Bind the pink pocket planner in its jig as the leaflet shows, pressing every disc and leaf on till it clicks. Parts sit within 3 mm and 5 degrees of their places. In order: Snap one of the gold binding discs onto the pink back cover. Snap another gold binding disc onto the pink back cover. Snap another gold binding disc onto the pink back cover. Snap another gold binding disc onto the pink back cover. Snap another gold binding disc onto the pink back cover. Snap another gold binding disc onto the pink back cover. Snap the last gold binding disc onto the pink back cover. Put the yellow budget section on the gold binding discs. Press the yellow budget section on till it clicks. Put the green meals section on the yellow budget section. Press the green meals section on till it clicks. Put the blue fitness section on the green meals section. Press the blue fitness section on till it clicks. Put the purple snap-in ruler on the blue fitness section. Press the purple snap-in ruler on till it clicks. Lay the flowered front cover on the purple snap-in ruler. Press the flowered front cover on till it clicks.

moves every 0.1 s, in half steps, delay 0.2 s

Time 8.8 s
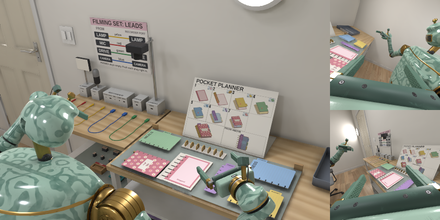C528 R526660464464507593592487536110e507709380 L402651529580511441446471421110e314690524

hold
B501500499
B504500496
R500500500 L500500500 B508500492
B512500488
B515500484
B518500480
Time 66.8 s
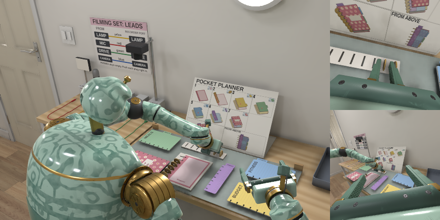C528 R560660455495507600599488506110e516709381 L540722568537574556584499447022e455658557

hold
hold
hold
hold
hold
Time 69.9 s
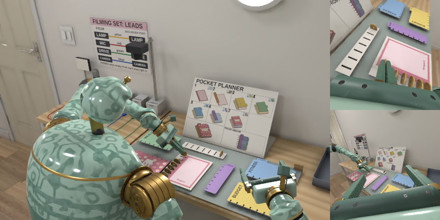C528 R560660455495507600599488506110e516709381 L504717560568568472461500408002e404646587

L485500495500516497500
hold
hold
hold
L500506497
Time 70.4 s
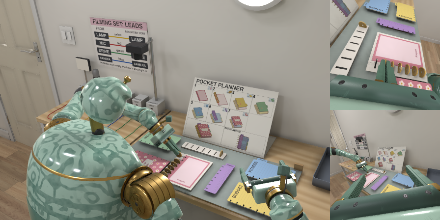C528 R560660455495507600599488506110e516709381 L499717559563567461447501415002e397656588

L500512497
L501512499
L501510499
L504506499
L506504498
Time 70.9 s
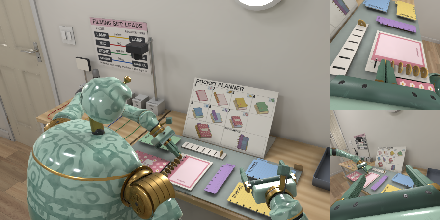C528 R560660455495507600599488506110e516709381 L499720559563567461447501415002e398657588

L504504496
L502508496
L500514497
L500514500
L500508500
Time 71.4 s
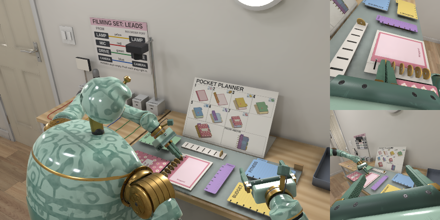C528 R560660455495507600599488506110e516709381 L500722558563567461447501415002e399658588

hold
hold
L500500500
L500494500501500501500
hold
hold
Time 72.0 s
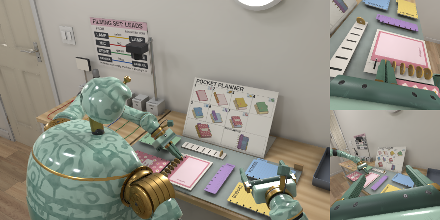C528 R560660455495507600599488506110e516709381 L500722558563567461447501415002e399659588

hold
hold
L499502499
L497506500500500500514
hold
L500502500
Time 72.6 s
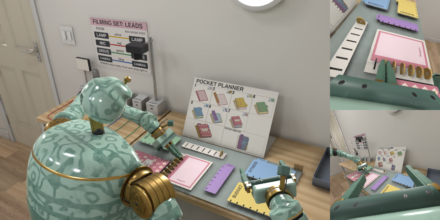C528 R560660455495507600599488506110e516709381 L500722558563567461447501415002e399659588

L500500500
L500494500
L500468500
L503444500500498500500
L514448501500488500500
L527468503500476500506e527446495
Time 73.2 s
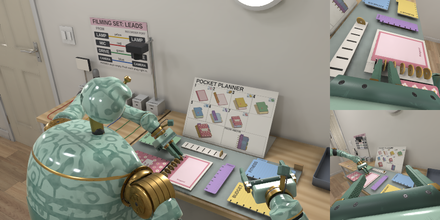C528 R560660455495507600599488506110e516709381 L500720558563567461447501415016e399657588

L532486503501470501500e542438490
L534496505501470501500e545446487
L532500503499470501500e545468487
L534502502499468501500e532500493
L537502502500466500500e521532500
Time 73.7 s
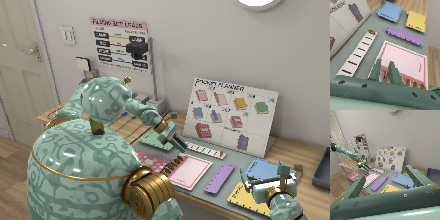C528 R560660455495507600599488506110e516709381 L507713559569568475465501406022e406644586

L539500505500464500500e524544500
L539500508500462500500e533540495
L539500508501460501500
L539500505500460500500
L538502504500462500500
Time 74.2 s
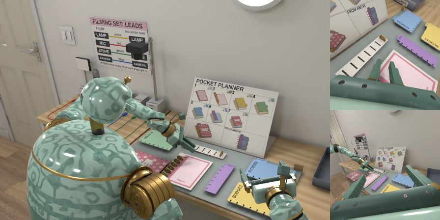C528 R560660455495507600599488506110e516709381 L517713560573568496495500400022e414650585

L538502507500460500500
L537502505500460500500
L535502504501462501500
L535502504501464501500e562496464
L534502505500462500500
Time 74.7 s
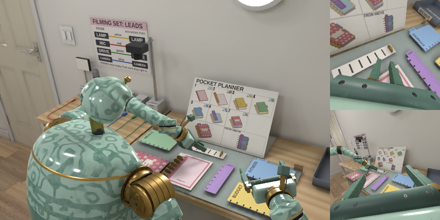C528 R560660455495507600599488506110e516709381 L528714562570568522531499405022e428655580

L532502503500462500500
L534502502499462501500e564488446
L534502502500464503500e565476437
L532502503501464501500e563482433
L531502502500462500500e558492430
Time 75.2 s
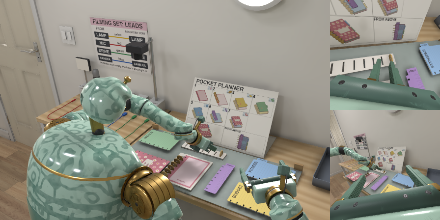C528 R560660455495507600599488506110e516709381 L538715563557569544562499421022e445654568

L528500502500466500500e551502434
L521500500500476500500
L511502498500486500500
L503500500500492500500
hold
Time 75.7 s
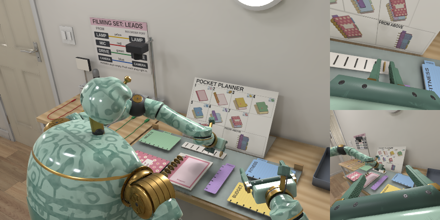C528 R560660455495507600599488506110e516709381 L546715563541569559583499444022e459652551

hold
L499512499
L499524499
L499530499
L499528499500502500500
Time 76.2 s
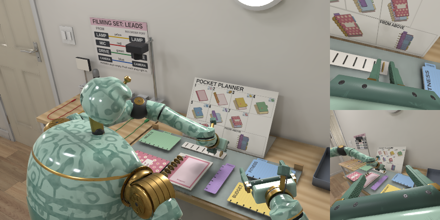C528 R560660455495507600599488506110e516709381 L547716563539569561585499447022e460654549

L499516499
L499506499
L500500500
L500500500
hold
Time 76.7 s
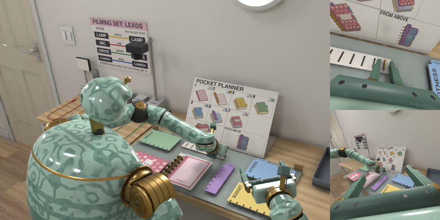C528 R560660455495507600599488506110e516709381 L547722563539569561584499446022e461658548

L499498499500500500478
hold
hold
L500500500
hold
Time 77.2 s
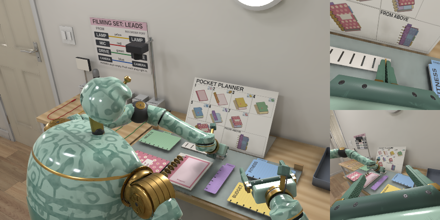C528 R560660455495507600599488506110e516709381 L547722563539569561584499446003e461658548

hold
L499468501
L497442503500502500500
L489446502500512500500
L477470501500524500500
L471486504500532500500
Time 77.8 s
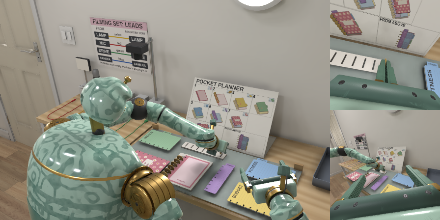C528 R560660455495507600599488506110e516709381 L547716563540569560584499446002e460653550

L469496504500536500500
L466504501500536500500
L466504501500538500500
L467504502500538500500
L464504502499536499500
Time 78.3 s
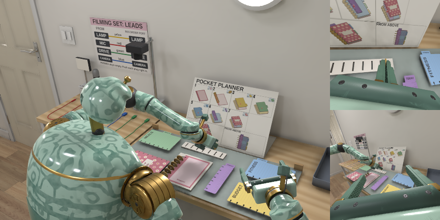C528 R560660455495506600599488506110e516709381 L539712564555569547565500424002e448647565

L463506501499536499500e441496542
L464504502500538500500e443498538
L464504502500538500500e440500535
L463506501499536499500e447500528
L463504501500536500500e449496524
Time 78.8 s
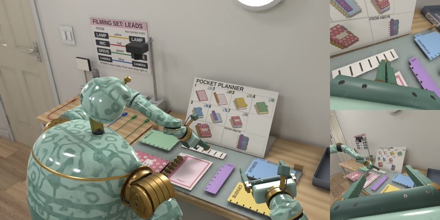C528 R560660455495507600599488506110e516709381 L530713564568568526535500406002e432647577

L462506499500538500500e451488520
L463504501500538500500e457482514
L462504499500536500500e465478509
L459506499497538500500e476468503
L462506499497536500500e505436485
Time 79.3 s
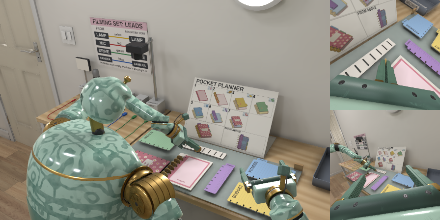C528 R560660455495507600599488506110e516709381 L520715564573568501500501400002e418645583

L474502504500526497500e533420468
Re501502501 L481498503501518499500e530436471
Re500500503 L482498500501516501500e508474488
L479500500500516500500e493496501
Re499498499 L477504501500518500500e485508508
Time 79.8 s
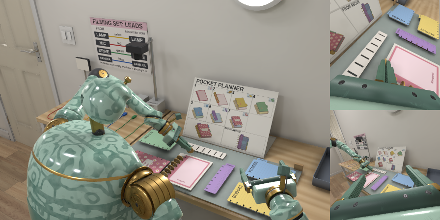C528 R560660455495507600599488506110e516709381 L512716564572567480473501404002e419631579

L472504501500526500500e478512511
L467504499499530501500e478514511
L472502501500526500500e484512509
L482500500500516500500e493506504
L492502499e499502501
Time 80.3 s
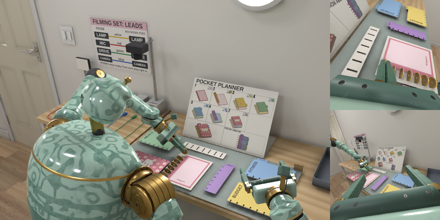C528 R560660455495507600599488506110e516709381 L505717564566567466453501412002e415633581

L499500499500502500500e500500500
Le504500499
L500496500
hold
L500502500
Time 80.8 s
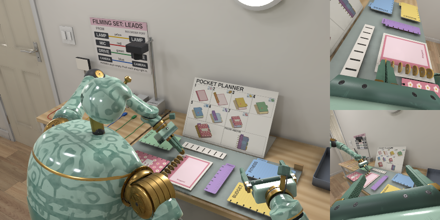C528 R560660455495507600599488506110e516709381 L502717565563567461446501416002e414633582

L500506497
L499510496
L499510496
L501510499
L506506500
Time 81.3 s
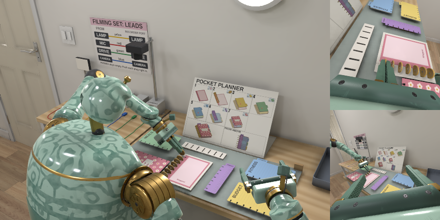C528 R560660455495507600599488506110e516709381 L502719564563567461447501416002e414634582

L506504498
L504506496e509502498
L503508497e509502498
L500512500e507506499
L499514499e506508500
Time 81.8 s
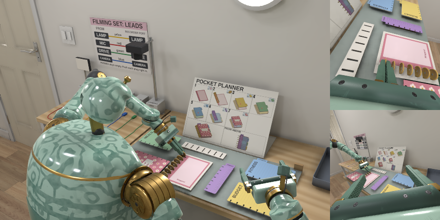C528 R560660455495507600599488506110e516709381 L503721564563567461447501416002e416636582

hold
L499506499500500500500
hold
hold
L499500499
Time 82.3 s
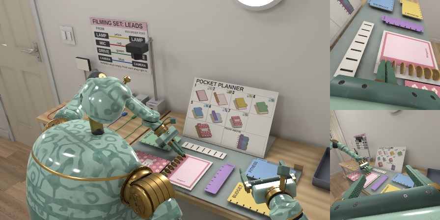C528 R560660455495507600599488506110e516709381 L504722564563567461447501415002e416637582

L499494499
hold
hold
hold
hold
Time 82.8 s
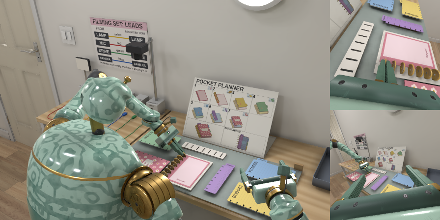C528 R560660455495507600599488506110e516709381 L503722563563567461447501415002e417636582

L500502500
L500506500500500500514
hold
L497502500
hold
R500502503499500501496 L499496499
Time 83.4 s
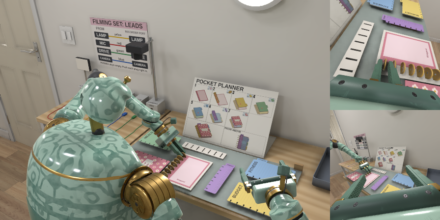C528 R560660455495507600599488506110e516709381 L504723564563567461447501416016e417637582

R507514517494500508500 L500474500
R515528535488498516496 L497450497e483468496
R520542549482498522500 L483442483499500499500e463464501
R521548556477500523495 L462450467496500496500e449470503
R519552558475502523500 L446464454495500494500e437482508
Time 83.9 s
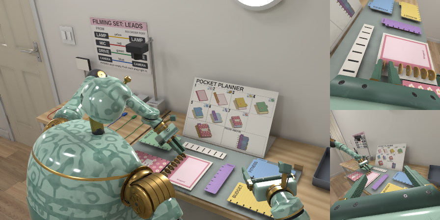C528 R561663459494511599600494507102e518707381 L503717563563567461447501415016e415633581

R521554559472504522495 L441478448495502494540e433498512
R522554558470506521500 L453486456496502496540e450504510
R521554554471506518495 L469490471496500496540e464502505
R520554549469508514500 L484496485499500499540
R520556549467512511495 L493498495500500500539
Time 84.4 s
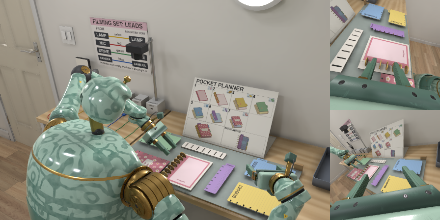C528 R567677476490533594598517504092e528699383 L491709552566563459447501415057e400629583

R520556544467514508500 L499500499
R522554540467516505495
R523550535469518501500
R525550531469518498496
R525548528469520498500
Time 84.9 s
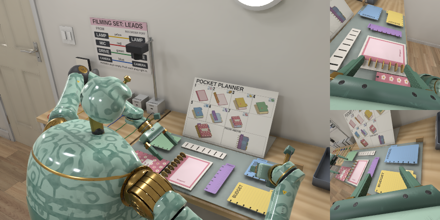C528 R573693488495558581596527487077e539689389 L489708550567562459447501415110e398629583

R527546524470522497495
R529544520472522493500
R529542517472522490496
R532538515474522489500
R532534512477522486500
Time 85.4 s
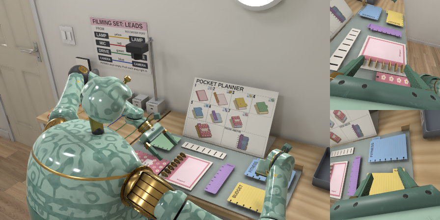C528 R581706496510578561591518463068e545687400 L489708550567562459447501415110e398629583

R525524507484518488500
R515514502488512492500
R507506502
hold
hold
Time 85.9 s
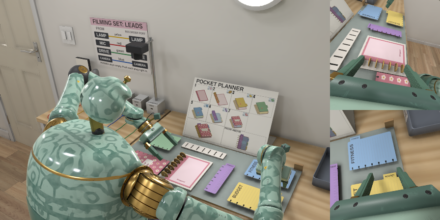C528 R588714498526587543584501446064e548686410 L489708550567562459447501415110e398629583

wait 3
R499498499 L499500499
hold
R499498499
hold
hold
R502516490500502500500
R505532482
R502538485 L500500500
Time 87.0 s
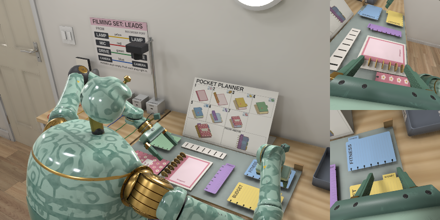C528 R588715499527587542584500446064e548686410 L489708550567562459447501415110e398629583

R500534494
R497522500
R497510500
hold
R500500500
